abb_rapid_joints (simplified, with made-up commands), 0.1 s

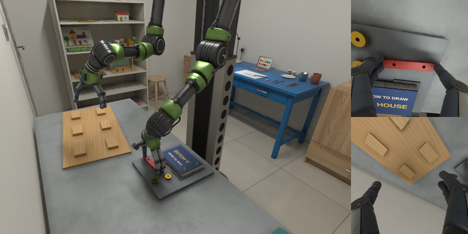R joints -13 8 90 -39 -78 -100, 579 -174 223, 19 5 -98, -47 88 -5, 122, tips 0 -70 146, 12 69 147, -12 69 147. L joints 1 18 44 41 -75 64, 504 158 32, 0 0 -100, -17 -99 0, 106, tips 0 61 146, 12 -61 147, -12 -62 147. Torso joints 834. Base. Camera 957 701 611, -65 -60 -46, -69 73 2
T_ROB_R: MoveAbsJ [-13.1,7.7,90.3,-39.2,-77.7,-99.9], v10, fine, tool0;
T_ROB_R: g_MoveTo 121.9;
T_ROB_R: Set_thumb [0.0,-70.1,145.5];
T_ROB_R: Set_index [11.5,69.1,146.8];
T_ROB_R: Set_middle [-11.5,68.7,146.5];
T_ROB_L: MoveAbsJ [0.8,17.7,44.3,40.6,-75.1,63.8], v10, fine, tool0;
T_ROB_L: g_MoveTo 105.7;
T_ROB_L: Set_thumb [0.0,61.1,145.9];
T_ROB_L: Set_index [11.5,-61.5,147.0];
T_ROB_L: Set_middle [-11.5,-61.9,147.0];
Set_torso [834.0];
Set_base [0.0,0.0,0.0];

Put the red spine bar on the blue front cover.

T_ROB_R: g_MoveTo 121.8;
T_ROB_R: Set_thumb [0.0,-69.3,145.6];
T_ROB_R: Set_index [11.5,68.4,146.9];
T_ROB_R: Set_middle [-11.5,68.6,146.6];
T_ROB_L: MoveAbsJ [1.0,17.3,45.5,40.6,-76.0,64.2], v50, fine, tool0;
T_ROB_L: g_MoveTo 90.7;
T_ROB_L: Set_thumb [0.0,54.6,146.8];
T_ROB_L: Set_index [11.5,-56.4,147.9];
T_ROB_L: Set_middle [-11.5,-55.9,147.9];
